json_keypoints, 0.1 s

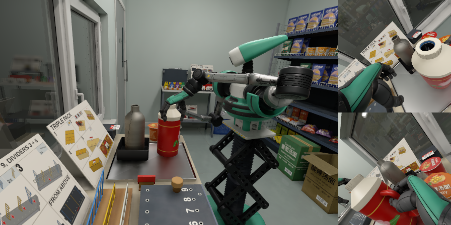R 467 -45 159, 12 98 -13, 99 -12 0, 4, tips 15 38 124, 21 57 126, 4 56 125, -13 57 122, -27 57 109. L 493 176 251, 0 0 -100, -96 27 0, 57, tips 15 -11 124, 21 -83 125, 4 -83 125, -12 -84 122, -28 -85 109. Base. Camera 702 979 519, -22 -93 -28, -98 21 6
{"right": {"points": [452.4, -163.6, 174.4, 454.9, -44.0, 159.1, 478.5, -46.9, 159.1], "thumb": [15.4, 37.7, 124.1], "index": [20.8, 56.7, 125.7], "middle": [3.7, 56.2, 125.1], "ring": [-12.7, 56.8, 121.8], "little": [-27.1, 57.4, 108.7]}, "left": {"points": [493.5, 175.6, 371.2, 456.2, 186.1, 251.2, 530.3, 165.0, 251.1], "thumb": [15.1, -10.9, 124.0], "index": [21.0, -82.8, 125.4], "middle": [3.6, -83.0, 125.1], "ring": [-12.3, -83.6, 122.0], "little": [-27.6, -84.9, 109.2]}, "base": [0.0, 0.0, 0.000]}

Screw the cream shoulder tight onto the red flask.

{"right": {"points": [452.2, -163.5, 174.4, 454.7, -43.9, 159.0, 478.5, -46.8, 159.1], "thumb": [15.1, 37.5, 124.1], "index": [20.7, 56.5, 125.7], "middle": [3.7, 55.9, 125.4], "ring": [-12.7, 56.9, 121.8], "little": [-26.6, 56.7, 108.4]}, "left": {"points": [498.9, 222.0, 346.9, 462.9, 234.7, 226.9, 535.0, 209.3, 226.9], "thumb": [15.7, -11.2, 124.0], "index": [20.8, -83.1, 125.4], "middle": [3.8, -83.5, 125.3], "ring": [-12.3, -83.5, 122.0], "little": [-27.6, -84.2, 108.9]}, "base": [0.1, 0.0, 0.000]}
